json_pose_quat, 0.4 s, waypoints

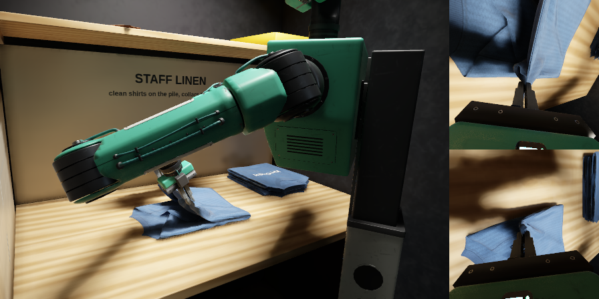R 623 -86 117, -17 -45 -88, -49 -73 47, 4. L 428 33 113, -24 -40 -88, -45 -76 47, 4. Base. Camera -87 849 493, 42 -88 -21, -90 -44 4
{"right": {"position": [0.623, -0.086, 0.117], "rotation": [0.246, 0.931, -0.269, -0.023], "gripper": 0.004}, "left": {"position": [0.428, 0.033, 0.113], "rotation": [0.232, 0.936, -0.258, -0.067], "gripper": 0.004}, "base": [0.000, 0.000, 0.000]}

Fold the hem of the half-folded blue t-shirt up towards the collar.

{"right": {"position": [0.645, -0.052, 0.081], "rotation": [0.254, 0.928, -0.272, -0.010], "gripper": 0.002}, "left": {"position": [0.449, 0.067, 0.077], "rotation": [0.236, 0.935, -0.258, -0.065], "gripper": 0.002}}
